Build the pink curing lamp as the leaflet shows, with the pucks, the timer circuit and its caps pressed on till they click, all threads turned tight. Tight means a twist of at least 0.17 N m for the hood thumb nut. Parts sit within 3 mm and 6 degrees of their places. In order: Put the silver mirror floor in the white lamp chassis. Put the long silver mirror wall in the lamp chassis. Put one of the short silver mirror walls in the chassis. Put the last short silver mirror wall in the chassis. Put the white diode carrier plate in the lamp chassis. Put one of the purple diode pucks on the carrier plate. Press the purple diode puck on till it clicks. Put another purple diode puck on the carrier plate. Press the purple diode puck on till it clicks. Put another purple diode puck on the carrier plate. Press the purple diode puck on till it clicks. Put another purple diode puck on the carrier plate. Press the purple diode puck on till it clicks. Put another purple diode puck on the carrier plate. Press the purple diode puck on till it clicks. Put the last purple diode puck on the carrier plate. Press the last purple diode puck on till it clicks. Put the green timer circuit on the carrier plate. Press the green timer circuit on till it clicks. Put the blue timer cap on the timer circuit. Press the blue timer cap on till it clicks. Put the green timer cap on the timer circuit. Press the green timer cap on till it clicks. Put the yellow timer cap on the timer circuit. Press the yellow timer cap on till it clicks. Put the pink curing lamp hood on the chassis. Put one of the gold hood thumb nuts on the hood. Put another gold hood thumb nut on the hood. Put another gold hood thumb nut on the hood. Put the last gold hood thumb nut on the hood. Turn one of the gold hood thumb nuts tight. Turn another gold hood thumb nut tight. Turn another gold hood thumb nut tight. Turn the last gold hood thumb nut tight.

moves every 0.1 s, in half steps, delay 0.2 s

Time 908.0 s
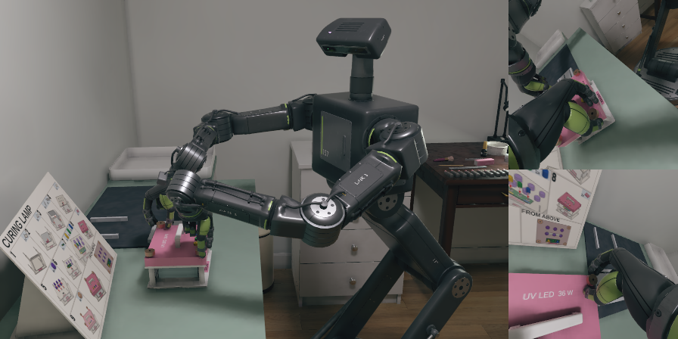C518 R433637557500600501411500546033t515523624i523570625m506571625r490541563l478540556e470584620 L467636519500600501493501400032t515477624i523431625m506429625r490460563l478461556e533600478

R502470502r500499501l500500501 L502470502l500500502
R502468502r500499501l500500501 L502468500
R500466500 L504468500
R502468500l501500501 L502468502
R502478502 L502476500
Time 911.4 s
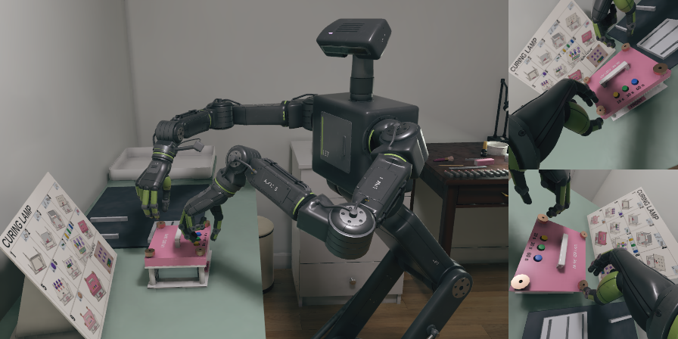C518 R433629557501600502476502403032t515523624i523570625m506571625r490540566l479539560e471582647 L467628519499600501600501507032t515477624i523430625m506429625r490459566l479461559e545602468

R504500500498428500500 L502498500500446500500
R504500500498436500500 L502498500500452500500
R504500500500442502500 L502500500500460500500
R504498500500450502500 L502500500500470500500
R504498500502460500500 L504500500500480498500
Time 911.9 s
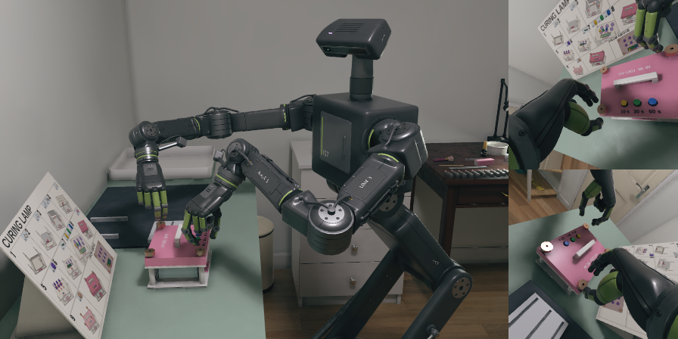C518 R433629557502600501540500408032t515523624i523570625m506571625r490540566l479539560e470585632 L467628519499600501585500553032t515477624i523430625m506429625r490459566l479461559e536603475

R504498500502470500500 L504498500500486500500
R504498500500478502500 L502498500
R502498500500486502500 L502498502500498500500
hold
R502500502502498500500
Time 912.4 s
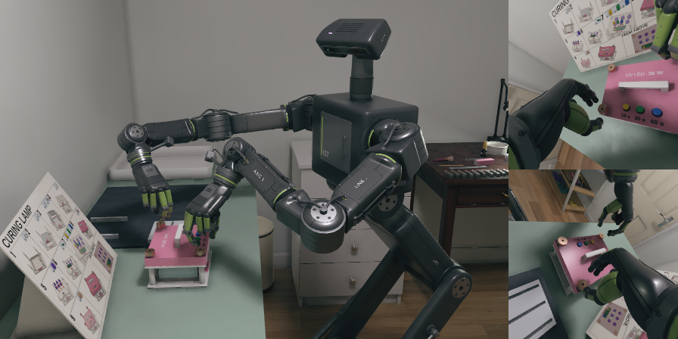C518 R434629556501600501563500422032t515523624i523570625m506571625r490540566l479539560e470584622 L467628519499600501578500563032t515477624i523430625m506429625r490459566l479461559e534604478

hold
hold
hold
L502498500
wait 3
R502506504 L494508497
R501516508 L488516497
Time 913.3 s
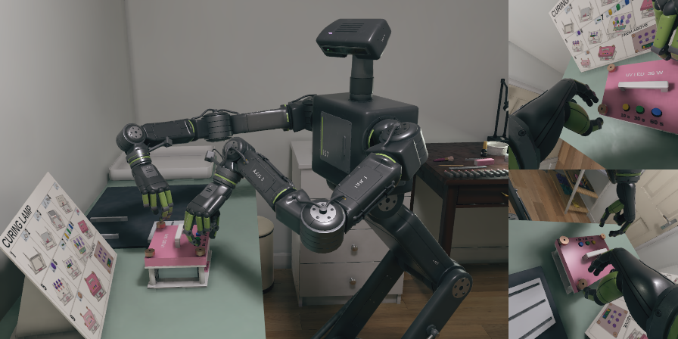C518 R433629557501600502564500423032t515523624i523570625m506571625r490540566l479539560e470584621 L467628519499600501578500563032t515477624i523430625m506429625r490459566l479461559e534604478

R501522508 L490522497
R503522506498498500500 L494522497498500500500
R504520502 L498520500
R502516500500500500500t500505500i500494500m500495500 L500518500t500495500i500505500m500505500
R504508500t500510500i500490500 L502510500t500490500i500510500
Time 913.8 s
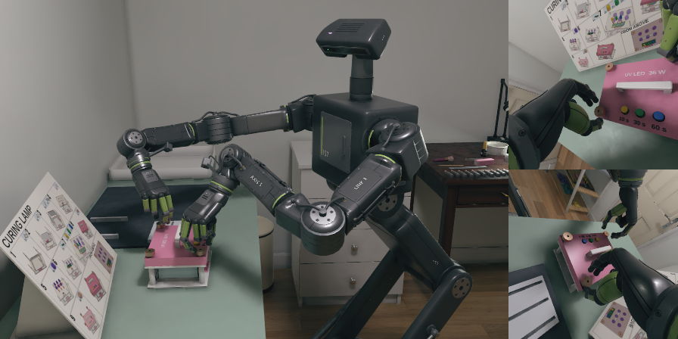C518 R433635558501600501564500423032t515523624i523570625m506571625r490540566l479539560e470587622 L464634518500600500578500563032t515477624i523430625m506429625r490459566l479461559e535606479

R504502500i500495500m500495500 Li500506501m500505500
Rt500501500i500495500m500495500 Lt500500501i500504500m500505500
Ri500499500m500498500 L502498500t501500500i500501500m500501500
Rt501510497i499494498m500496498r500501499l500500499 Lt501490497i499506498m500504498r500500499l500500499
Rt502522493i499490496m500492496r500500497l500500497 Lt502478493i498510497m500508496r500500497l501500498
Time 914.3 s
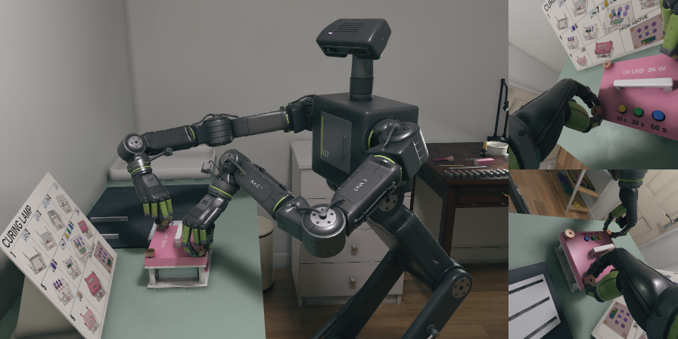C518 R433637558501600501564500423020t515528625i524563626m506564625r490540566l479539560e470588621 L464636518499600500578500563020t514472625i524437626m506436626r490459566l479461559e535607479

Rt503529489i498486495m500489495 Lt503472489i498514495m500511495l501500497
R504496500500502500500t503527490r500500497l501500497e500494500 Lr500500497
R504496500500516500500r500500497l501501497e498498522 Lt503473490i498514495m499511496r500500497l501500497
R502496500500532502500i497486495r500500497
R502496500500552502500r500500497l500500498 Lr500500497l500500498
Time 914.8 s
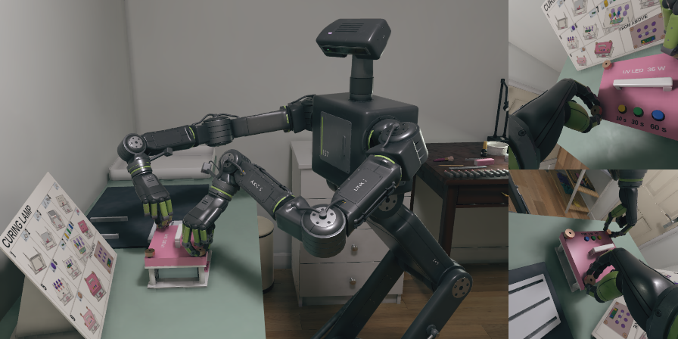C518 R433637558501600501563500422016t515531624i524562625m507562624r490540562l479539556e470587624 L464636518500600500578500563016t515469624i524439625m506438624r490460562l479461556e535607479

R502496500500564500500t504527490r500500497l500500498 Ll500500498
R502496500498556500500e503498560 Lt504475490r499500497
R502496500498542500500 Lt504476491i498512496m501510496l500499498
R502496498500522500500t505526490m499489495r499501499l500501499 Lt503477492m501509496r500499498
R500496498500508500500t506523492i498487496m499490496 Ll500499499
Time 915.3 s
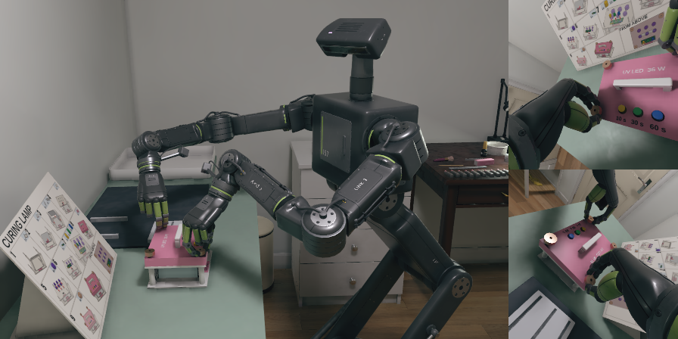C518 R434637558501600501520501402016t513531624i523562625m507562624r491540558l479540553e471588640 L464636518500600500578500563015t514469624i524439625m505439625r490460558l479461553e535607479

Rt506520493i499489496m499492496r500501499l500501499 Lt503478492l500499499
Rt505523492i498487496m499491496r500501499l500501499 Lt502485496i498508498m500505498r499499499
R502496500500502500500t505526490i498485495m499490496 Ll500499499
R502496500500514500500r500501499l500501499 Lt502487496i498507498r499499499
R502496500500528500500r500501499 Lm500504498r500498499l500499500
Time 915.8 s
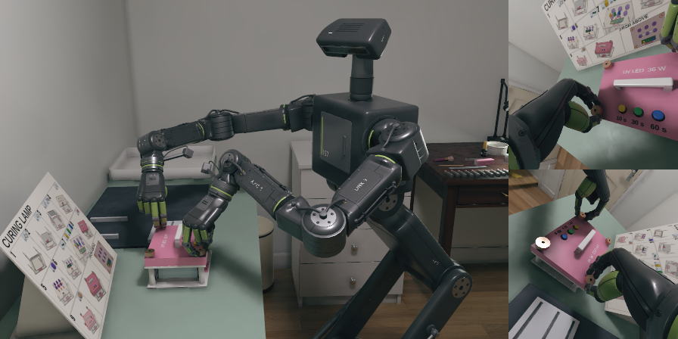C518 R433637558502600501513501401015t515531624i524562625m506561624r490541557l478541552e471588641 L464636518500600500578500563016t515469624i524439626m506438625r490459556l478459551e535607479

R502496500500536502500t505525491i497486495m500491496r500502499 Lt502488497i499506498
R502496500500536502500t505524491i496487495m500492496 Lt502487496
R502496500500522500500t505523492 Lt502485495i498508497m500505498
Rt506521493i497488496m500493497 Lt502484495
Lt502483495i498509497m500506498
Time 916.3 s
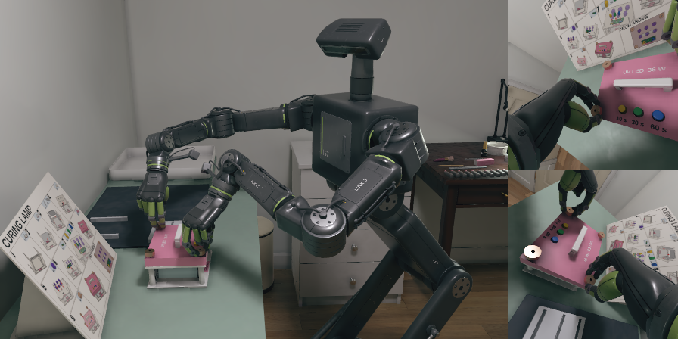C518 R433637558501600501487501401015t514531624i524562626m505561624r490543556l478542551e471587647 L464636518499600500578500563016t515470624i524439626m506438625r490457556l478458551e535607479

Rt506522492i498487495 Lt502481494i498510497m500507497
Lt503480493i498511496m499508497
hold
Rt506523492i497486495m500492497
Rt506525490m500491496 L502498498t503479493
Li498511496
Lt503478492
Rt507525491i497485494 Li498512496m500508497
R502496498
R502496498500510500500 Lt503476491i498513495m500509496
R502496500500524500500 Lt504474490i497514495m500510496
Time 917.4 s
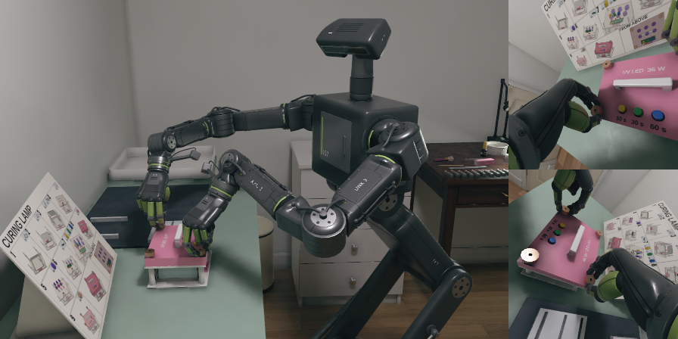C518 R433637558501600501486501401015t514531624i523562625m505561624r490543556l478542551e471587647 L464636518499600500578500563015t515469624i524439625m505438625r490457556l478458551e535607479

R502496500500534500500e501482512
R502496500500536500500 Lt503475490i497513495
R502496498500528502500 Lt503476491m500509496
R502496498500514502500
Lt503477492i498512496
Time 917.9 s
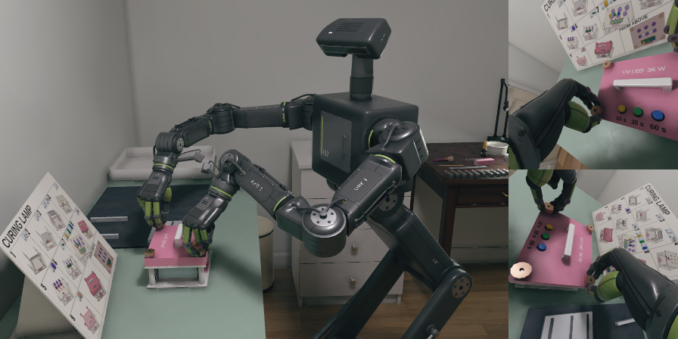C518 R433637558501600501461501408015t514531624i523562625m505561624r490543556l478542551e472584649 L464636518499600500578500563015t514469624i524439625m505439625r490457556l478458551e535607479

Lt503478492m501508497
Rt508524491i498486495m500492497
Rt504513497i499493498m500496499 Lt501489497i499506498m500504498
Rt499500500i499500500m500499500 Lt499500500i499500500m499500500
Rt500498500i500502500m500502500 Lt500502500i500498500m499498500
Rt500497500i500504500m500504500 L502498498t500503500i500496500m499496500
R502498500t501494500i500507500m500508500r500499502l500499501 Lt500506500i500492500m500492500r500501502l500501501
Rt502494499i500506500m500506500r500497503l501497503 Lt500506500m501494500r500504504l501503503
Rt502497500r500498506l500499504 Lt501504500r500501505l500501504
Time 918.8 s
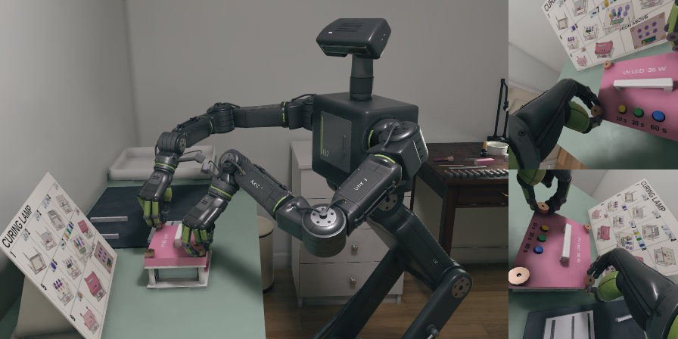C518 R433637558501600501459501409022t513527624i523565625m506564625r490543556l478542551e472584649 L464636518500600500578500563022t514473624i524436625m505435625r490457556l478458551e535607479

Rr500499504l500499503 Lt501501500i500499500r500501503l501501503
R502498500500490500500m501501500l500501504 L502498502500504500500m500499500r500499505l500499504
R504498500500470500500m501501501r500500502l501499504 L502498500500512500500l501501504
R504498500502448500500l501499504 L502498500500520500500l501501504
R502500500502432500500r500500502 L502498500502526500500r500500502
